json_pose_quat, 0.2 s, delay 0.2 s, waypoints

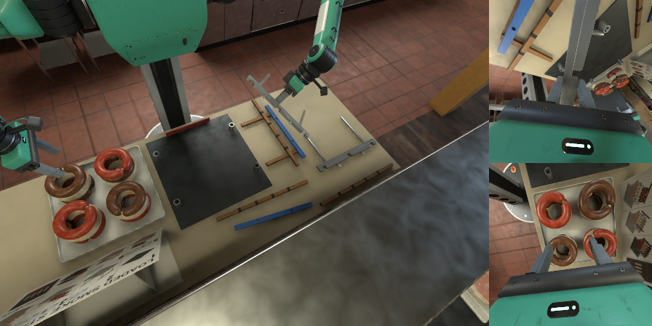R 390 -402 255, 0 26 -96, 100 2 1, 70. L 411 309 205, -9 -58 -81, 59 -68 43, 30. Base. Camera 885 -121 864, -39 27 -88, 45 89 7
{"right": {"position": [0.390, -0.402, 0.255], "rotation": [0.093, -0.694, -0.708, -0.095], "gripper": 0.070}, "left": {"position": [0.411, 0.309, 0.205], "rotation": [0.278, 0.907, 0.285, -0.138], "gripper": 0.030}, "base": [0.000, 0.000, 0.000]}

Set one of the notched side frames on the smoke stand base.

{"right": {"rotation": [0.091, -0.693, -0.709, -0.095]}, "left": {"position": [0.402, 0.141, 0.255], "rotation": [0.455, 0.870, 0.055, -0.181], "gripper": 0.020}, "base": [0.000, 0.001, 0.000]}
